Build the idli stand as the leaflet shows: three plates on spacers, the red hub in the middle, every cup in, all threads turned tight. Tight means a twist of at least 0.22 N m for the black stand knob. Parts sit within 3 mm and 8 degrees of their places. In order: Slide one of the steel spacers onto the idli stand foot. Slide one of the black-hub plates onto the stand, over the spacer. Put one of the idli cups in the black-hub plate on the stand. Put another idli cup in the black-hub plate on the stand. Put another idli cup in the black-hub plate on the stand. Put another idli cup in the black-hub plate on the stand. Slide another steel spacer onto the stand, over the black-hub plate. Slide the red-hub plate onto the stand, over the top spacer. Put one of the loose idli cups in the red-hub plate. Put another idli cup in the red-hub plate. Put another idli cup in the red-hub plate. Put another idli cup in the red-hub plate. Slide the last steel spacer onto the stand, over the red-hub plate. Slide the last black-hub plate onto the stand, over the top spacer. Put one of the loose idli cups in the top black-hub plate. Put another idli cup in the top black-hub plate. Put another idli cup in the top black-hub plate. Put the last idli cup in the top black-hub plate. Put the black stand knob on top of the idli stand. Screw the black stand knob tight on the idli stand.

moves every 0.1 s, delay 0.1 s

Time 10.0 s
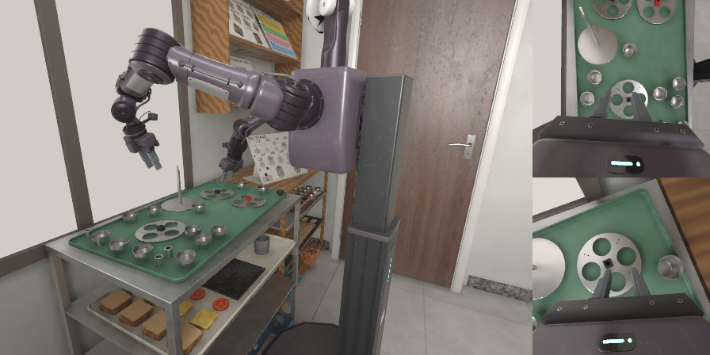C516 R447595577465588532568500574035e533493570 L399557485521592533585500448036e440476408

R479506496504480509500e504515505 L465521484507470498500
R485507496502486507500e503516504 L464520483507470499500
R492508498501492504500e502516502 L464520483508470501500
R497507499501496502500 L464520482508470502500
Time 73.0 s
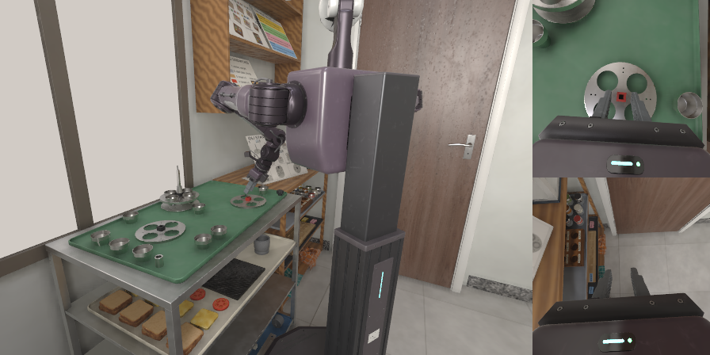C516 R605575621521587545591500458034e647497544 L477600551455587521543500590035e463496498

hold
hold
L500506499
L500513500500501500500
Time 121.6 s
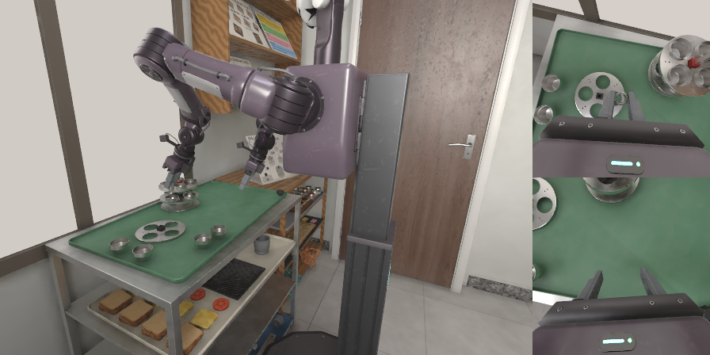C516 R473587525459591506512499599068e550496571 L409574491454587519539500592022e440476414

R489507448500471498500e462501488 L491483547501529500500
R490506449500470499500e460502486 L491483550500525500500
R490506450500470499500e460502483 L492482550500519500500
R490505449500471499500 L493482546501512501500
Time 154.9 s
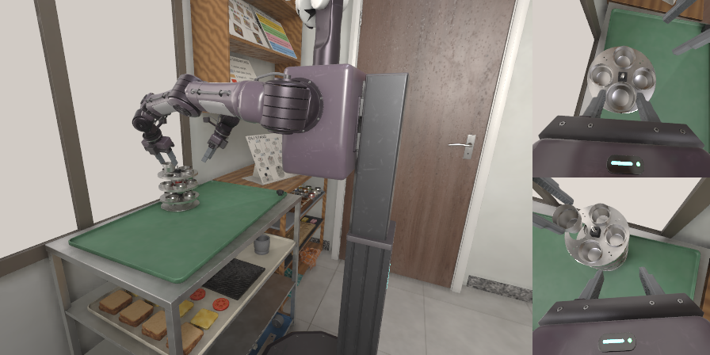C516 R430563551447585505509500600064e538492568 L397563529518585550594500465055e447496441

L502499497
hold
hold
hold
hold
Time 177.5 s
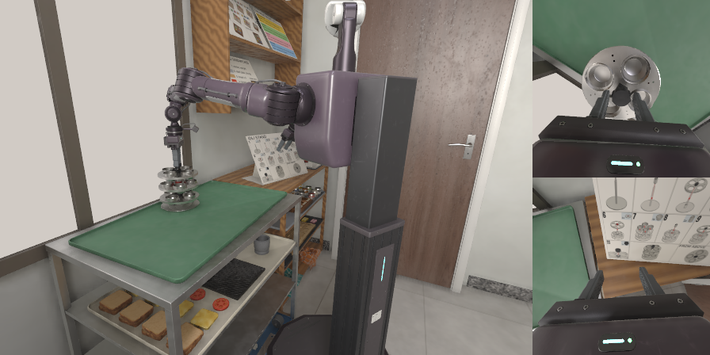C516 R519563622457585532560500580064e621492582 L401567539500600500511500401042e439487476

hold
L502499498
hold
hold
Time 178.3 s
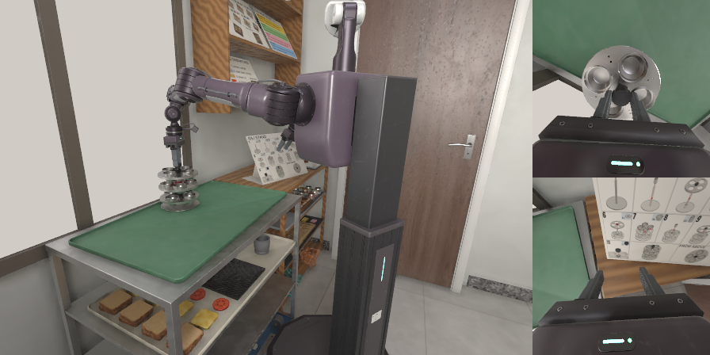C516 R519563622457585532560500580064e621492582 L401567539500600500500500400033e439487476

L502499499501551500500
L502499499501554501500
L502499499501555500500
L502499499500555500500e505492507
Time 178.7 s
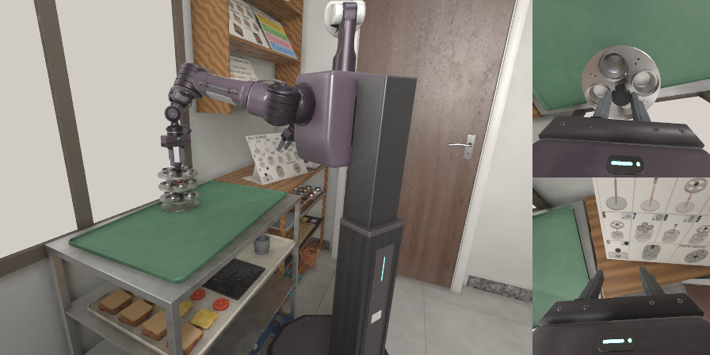C516 R519563623457585532560500580064e621492582 L401567539500600500425500434033e440484476

L502499499500554500500
L502499499500554500500
L502499499500555500500
L502499499500555500500e502501505
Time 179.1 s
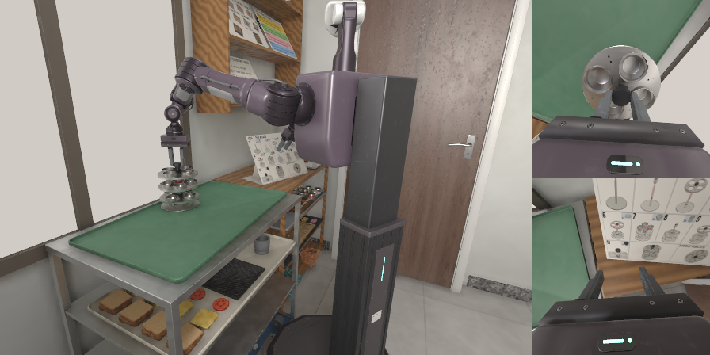C516 R519563622457585532560500580064e621492582 L401567539500600500401500511033e441480477

L502499499500555500500
L502499499500554500500e502501506
L502499499500554500500e501503505
L502499499500554500500
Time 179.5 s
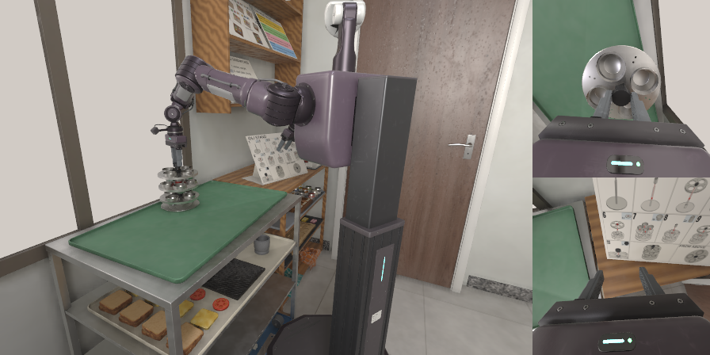C516 R519563622457585532560500580064e620492582 L401567539500600500433500574033e441479477

L502499499500555500500e502502506
L502499499500555500500e501505506
L502499499500555500500
L502499499500554500500e501502506
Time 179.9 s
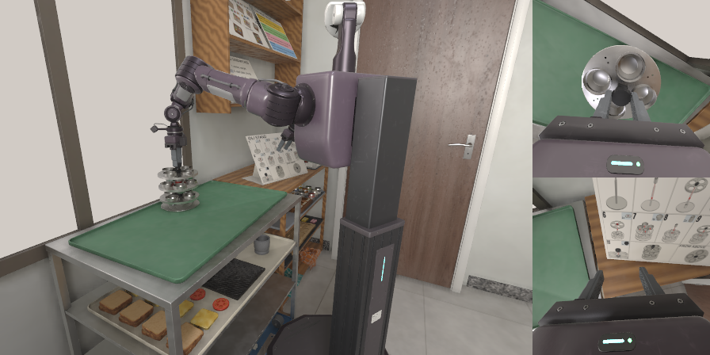C516 R519563622457585532560500580064e621493582 L401567539500600500510500599033e441479477

L502499499500554500500e500505505
L502499499500555500500
L502499499500555500500e502502506
L502499499500555500500e501505506
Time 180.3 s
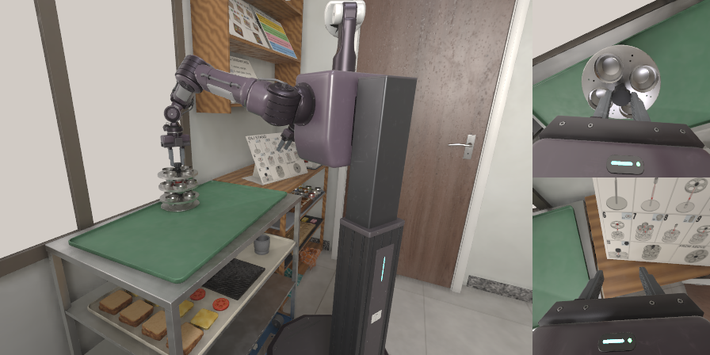C516 R519563622457585532560500580064e621492582 L401567539500600500580500559033e441479477

L502499499500554500500
L502499499500554500500e502501506
L502499499500555500500e500506505
L502499499500555500500
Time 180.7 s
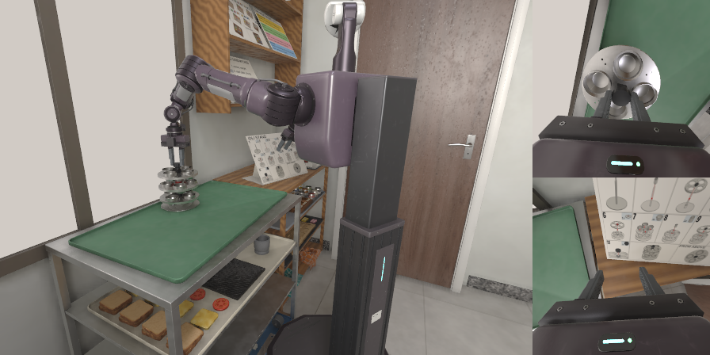C516 R519563622457585532560500580064e621492582 L401567539500600500595500470033e442479477

L502499499501554500500
L502499499501549500500
L502499499500540500500e502501505
L502499499500523501500
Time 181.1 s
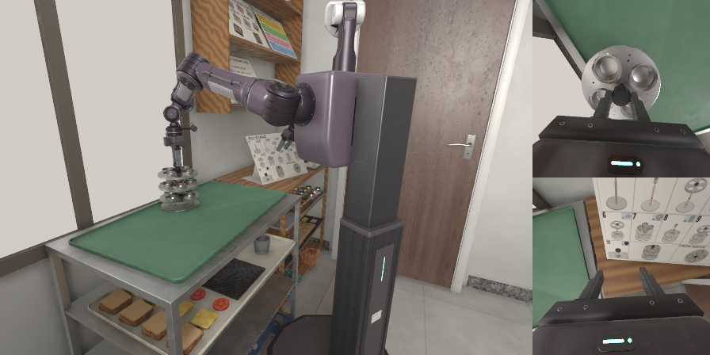C516 R519563622457585532560500580064e621492582 L401567539500600500548500412033e442477478

L502499499500508500500
hold
hold
L502499499500500500510
L502499499500500500508
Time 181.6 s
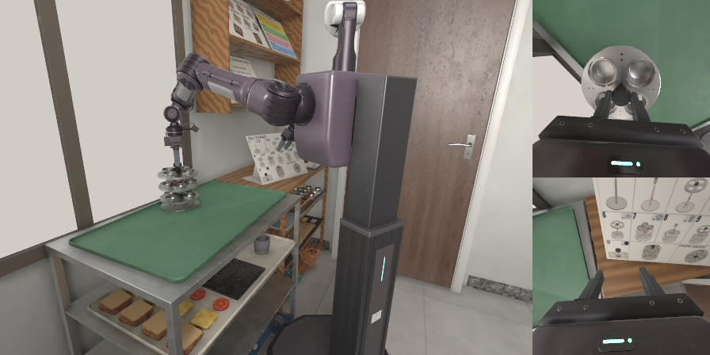C516 R519563622457585532560500580064e621492582 L401567539500600500535500406033e442477478

hold
hold
hold
hold
L501499499500497500500
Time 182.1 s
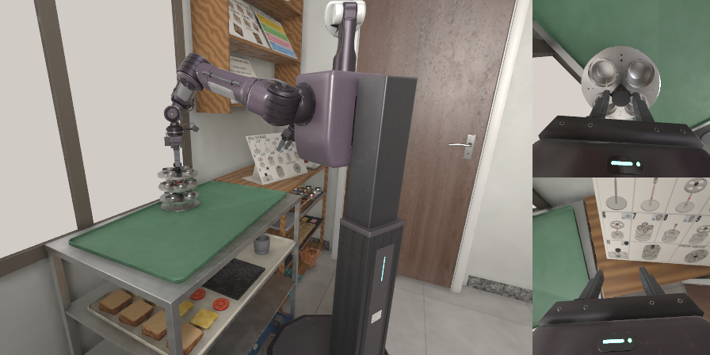C516 R519563622457585532560500580064e621492582 L402567539500600500535500406041e442477478

L501500499500483500500
L501499499500467500500
L501499498500455500500
L501499498500449501500
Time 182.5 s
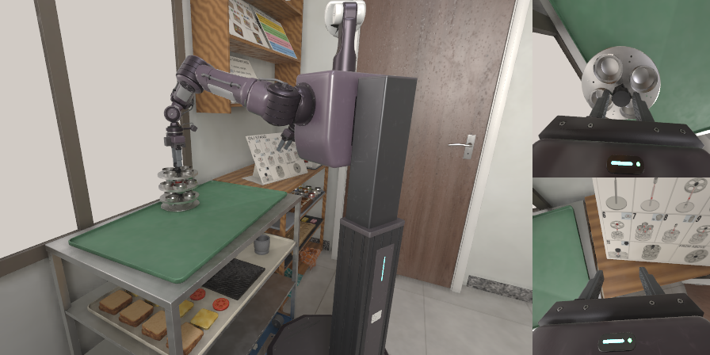C516 R519563623457585532560500580064e621492582 L401567540501600500558500419041e442479478

L501500498500446500500
L501499499500445500500
L501499499500445500500
L502499499500446500500
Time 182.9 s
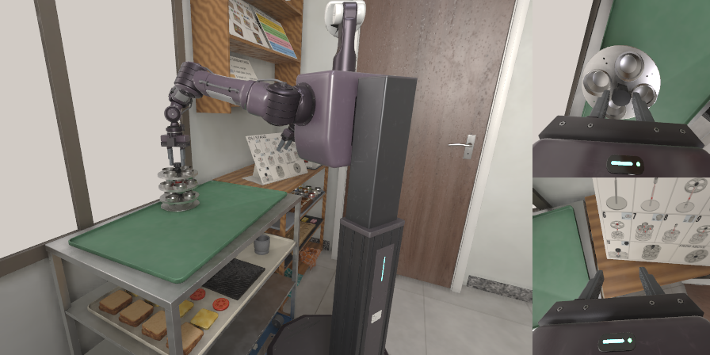C516 R519563622457585532560500580064e621492582 L401567539500600500600500496041e440483477

L502499498500446500500e501503505
L502499498500445500500
L502499499500445500500e502501506
L502500499500446500500e502500507
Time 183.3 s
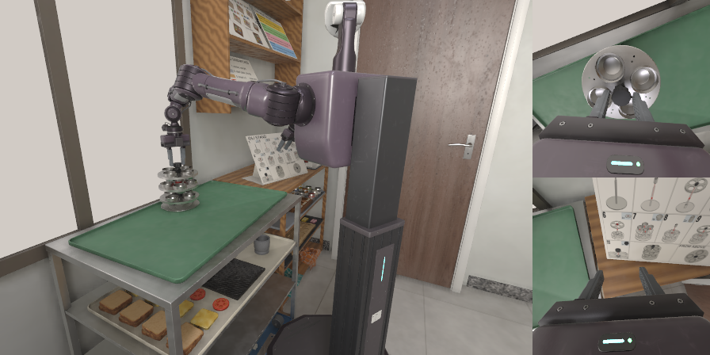C516 R519563622457585532560500580064e621492582 L401567539500600500570499572041e439485476

L501499500500446500500e502501506
L502499499500445500500e502500506
L502499499500445500500
L501499499500446500500e502501506
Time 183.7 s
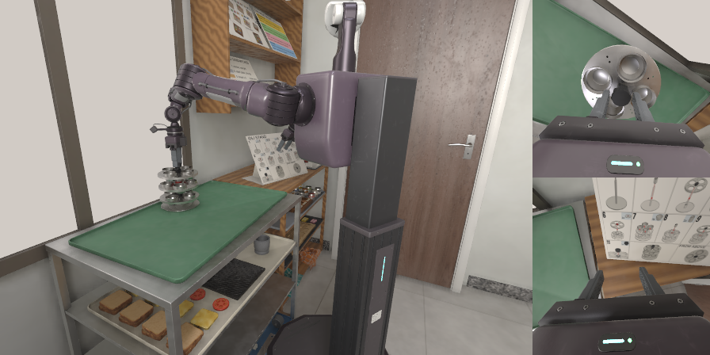C516 R519563622457585532560500580064e621492582 L401567539500600500494500600041e439485476

L501500498500446500500
L502499499500446500500e502501507
L502500498500445499500
L502498499500445500500e502500507
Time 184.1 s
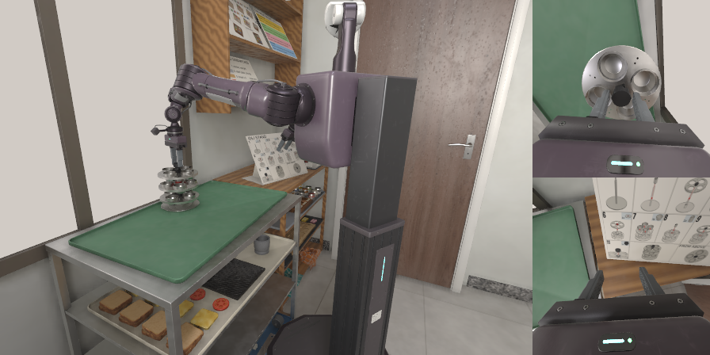C516 R519563622457585532560500580064e621492582 L401568539500600500429500571041e439485476

L501499498500445500500e502499507
L502498499500446500500
L502500499500446500500e502502508
L501500499500445500500
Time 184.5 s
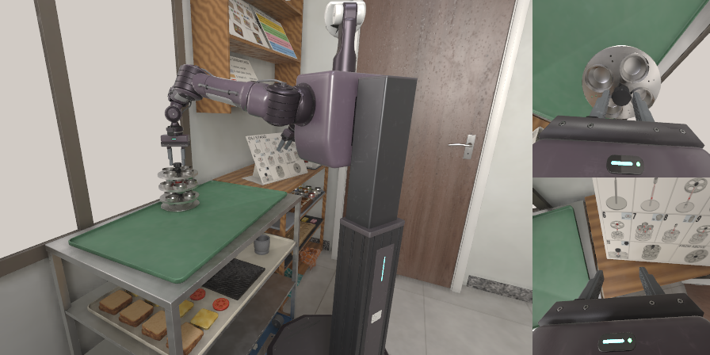C516 R519563622457585532560500580064e621492582 L401567539500600500401500485041e439485476

L501498499500445500500e502501506
L502499498500446499500
L502499499500451500500e502501506
L501500498500456500500
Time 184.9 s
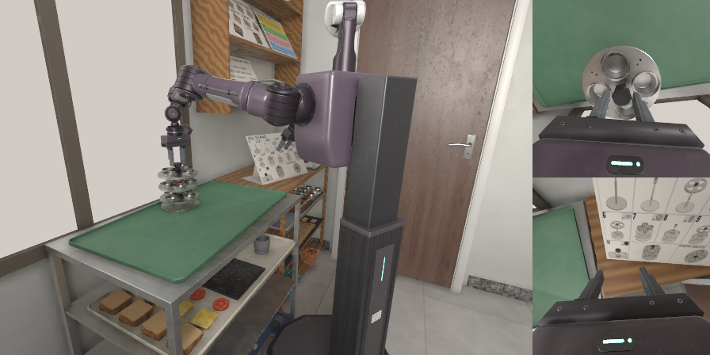C516 R519563622457585532560500580064e621492582 L401567539500600500444500417041e439486476

L501498499500462500500e502502506
L502500498500466500500
L502499499500471500500
L501499499500477500500
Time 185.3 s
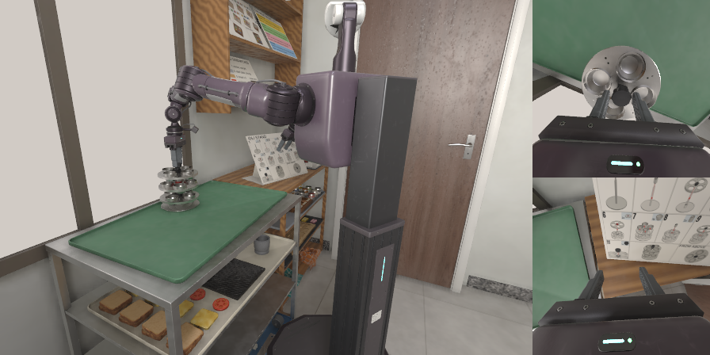C516 R519563622457585532560500580064e621492582 L401568539500600500497500400041e439486476

L501499499500487500500
hold
hold
L502499499501500500483
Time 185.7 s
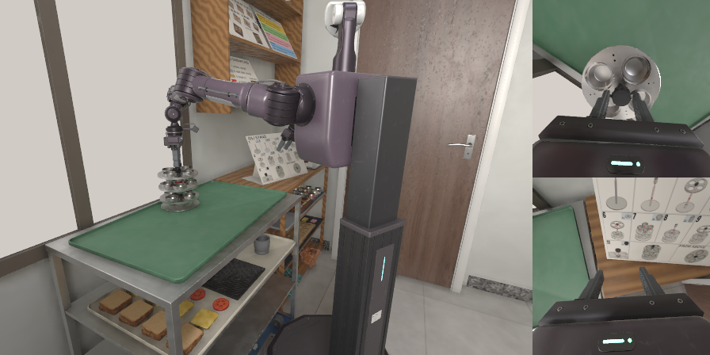C516 R519563622457585532560500580064e621492582 L401568539500600500513500401041e439487476

hold
hold
hold
hold
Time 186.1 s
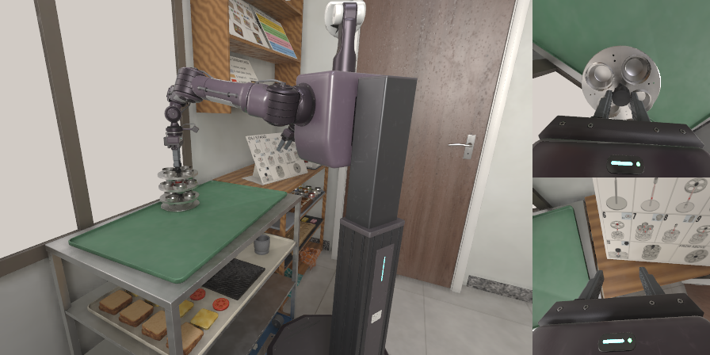C516 R519563622457585532560500580064e621492582 L401568539500600501513501401032e439487476

hold
L501499499500503500500
L501499499500517500500
L502499499500533501500
L502499499500544501500e504492506
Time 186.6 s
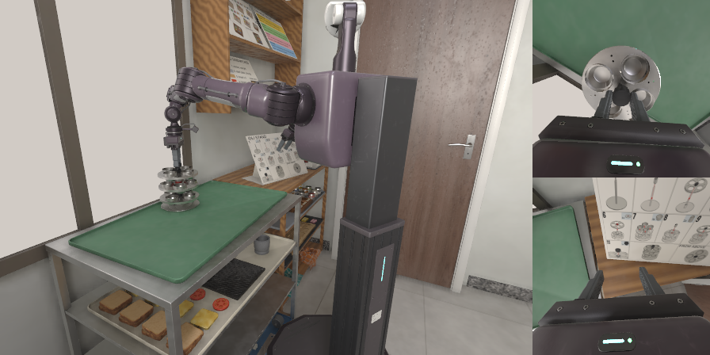C516 R519563622457585532560500580064e620492582 L401568539501600500502500400032e439487476

L502499499500551500500
L502499499500554500504
L502499499500555500500
L502499499500555500500e505492507
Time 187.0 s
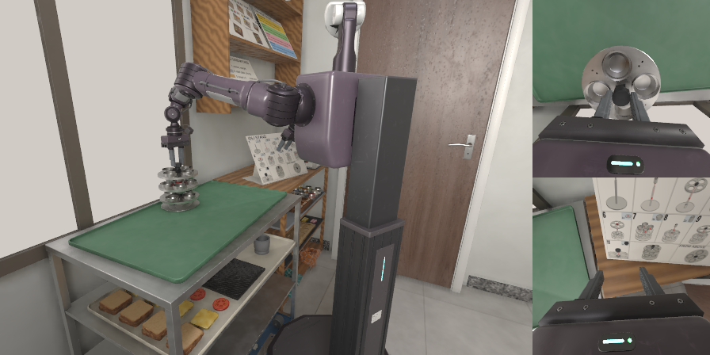C516 R519563622457585532560500580064e620492582 L401568539500600500434500425031e440483477

L502499499501554500500
L502499499501554500500
L502499499500555500500e503499506
L502499499500555500500
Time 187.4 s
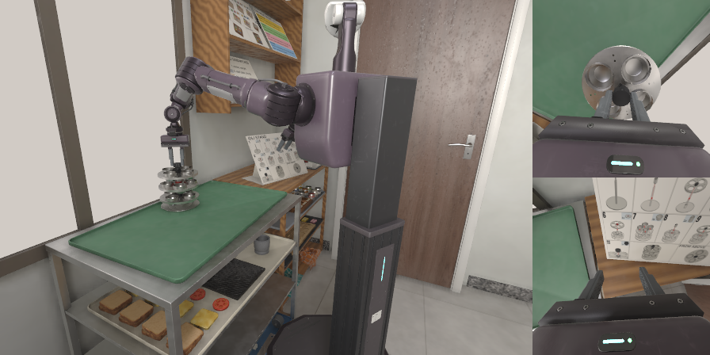C516 R519563622457585532560500580064e620492582 L401568539500600500400500498032e441480477

L502499499501554500500e500504504
L502499499501554500500
L502499499500555500500e501503505
L502499499500555500500e501504505
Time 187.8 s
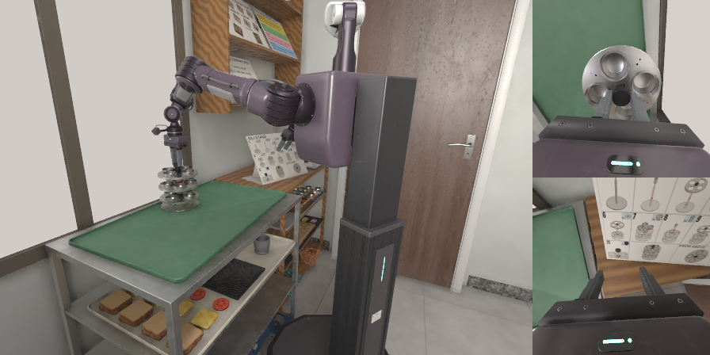C516 R519563622457585532560500580064e621492582 L401568539500600500424500565032e441479477

L502499499500554500500
L502499499500554500500e502502505
L502499499501555500500e500505504
L502499499501555500500e500504504
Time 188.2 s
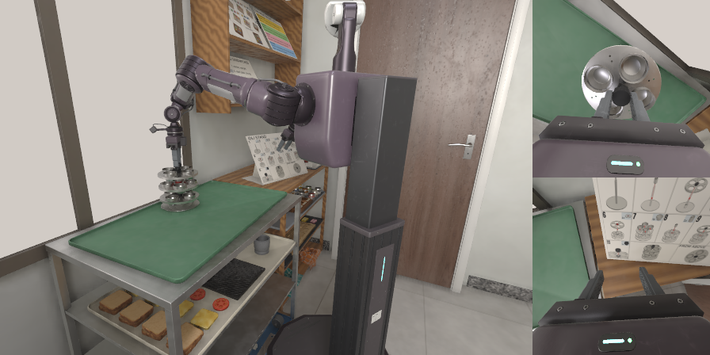C516 R519563622457585532560500580064e621492582 L401568539500600500508500600032e442479477

L502499499501554500500
L502499499501554500500e500504504
L502499499501555500500
L502499499501555500500e501502505
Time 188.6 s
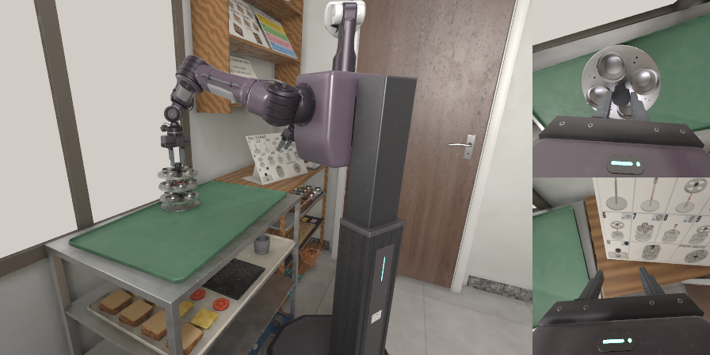C516 R519563622457585532560500580064e621492582 L401568539500600500579500561032e441480477

L502499499501554500500e500504505
L502499499501554500500e500504504
L502499499500555500500e501503505
L502499499500555500500
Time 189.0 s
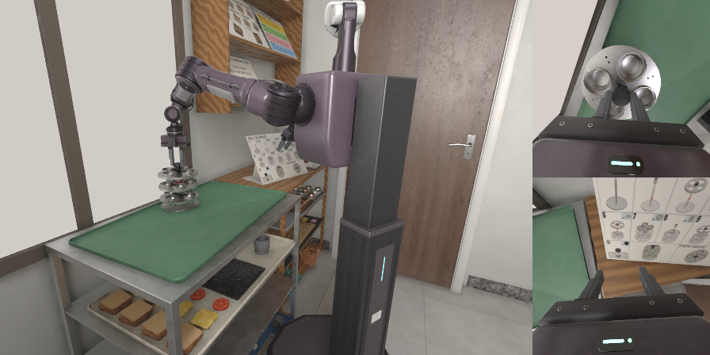C516 R519563622457585532560500580064e621492582 L401568539500600500599500483032e441479477

L502499499500554500500e503498506
L502499499500548500500
L502499499500540500500
L502499499500524500500
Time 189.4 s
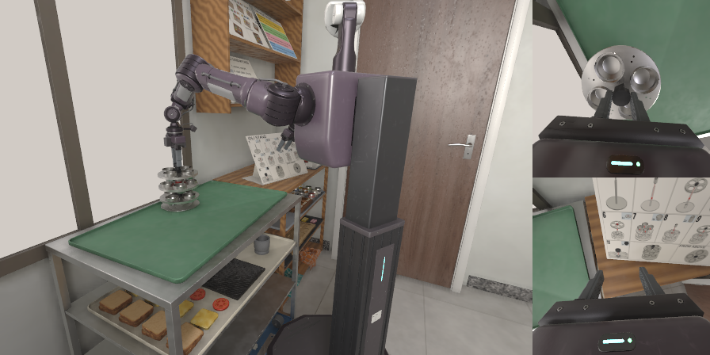C516 R519563622457585532560500580064e621492582 L401568539500600500557500418032e442478477

L502499499500508500500
hold
hold
L502499499500500500510
hold
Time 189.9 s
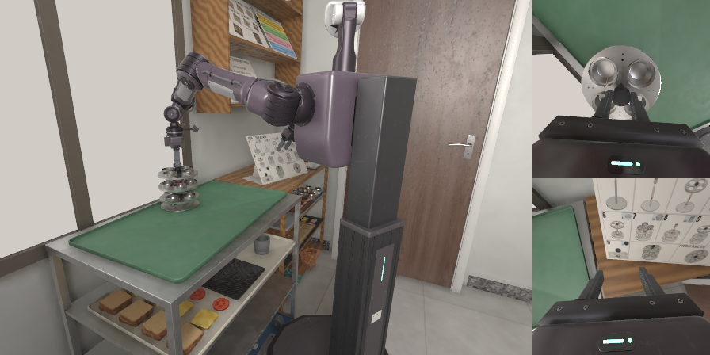C516 R519563622457585532560500580064e621492582 L401568539500600500538500407031e442477477

hold
hold
L501499499500491500500
L501499499500475500500
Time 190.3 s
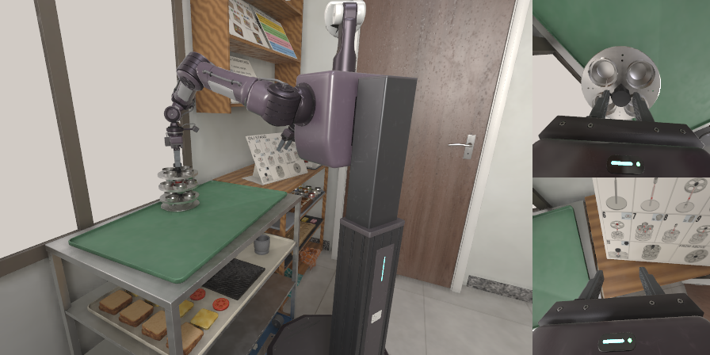C516 R519563622457585532560500580064e621492582 L402568539500600500537500407041e442477477

L501500498500460500500
L501500498500451500500
L500499498500447500500
L501499499500446500500
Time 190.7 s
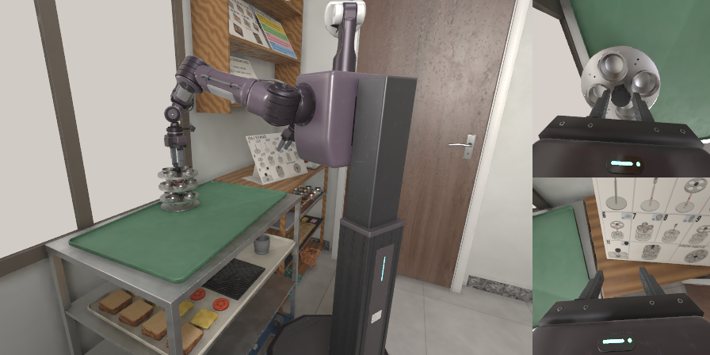C516 R519563623457585532560500580064e621492582 L401568539500600500580500440041e441480477

L502499499500445500500
L502500498500445500500
L501499498500446500500
L501499499500446500500e502502506
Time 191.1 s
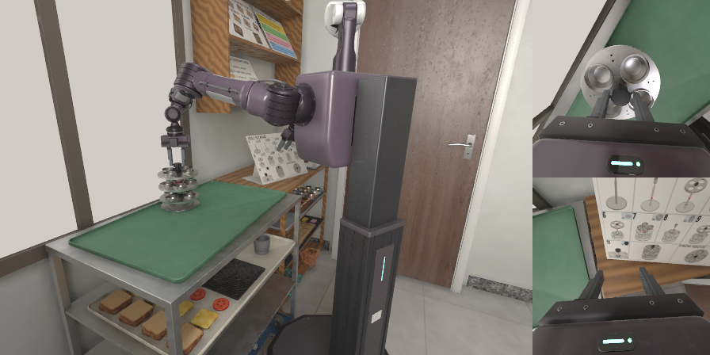C516 R519563622457585532560500580064e621492582 L401568539500600500598500519041e440484476

L502499499500445500500
L502498500500445500500e502502506
L502500499500446500500e502501506
L502499499500446500500
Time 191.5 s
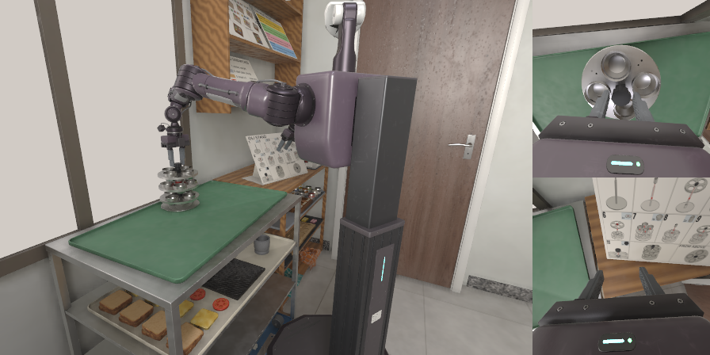C516 R519563622457585532560500580064e621492582 L401568539500600500552500586041e439485476

L501499498500445500500e501502506
L501500498500445500500
L502499499500446500500e502500506
L502500498500446500500
